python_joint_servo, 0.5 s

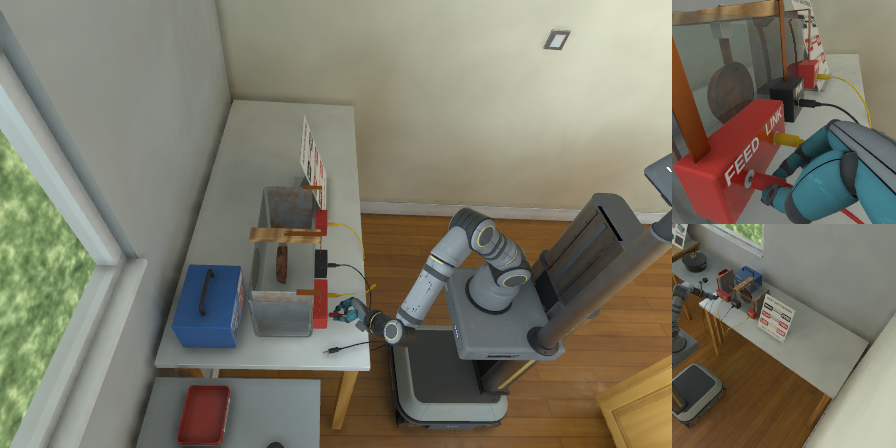R joints -2 38 36 105 90 -74 13, 552 108 897, 75 0 -67, -1 -100 0, 0, tips 13 31 103, 13 50 105, 6 37 54. Torso joints 491. Base. Camera 627 629 1906, -6 -65 -76, -100 1 7
arm.servo_j([-0.039, 0.657, 0.620, 1.826, 1.577, -1.288, 0.224])
arm.gripper.move(0.000)
arm.move_thumb(0.013, 0.031, 0.103)
arm.move_index(0.013, 0.050, 0.105)
arm.move_middle(0.006, 0.037, 0.054)
torso.move(0.491)
base.move(0.000, 0.000, 0.000)

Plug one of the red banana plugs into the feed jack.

arm.servo_j([-0.043, 0.672, 0.617, 1.793, 1.577, -1.289, 0.203])
arm.move_thumb(0.019, 0.066, 0.080)
arm.move_index(0.022, 0.013, 0.079)
arm.move_middle(0.006, 0.038, 0.053)
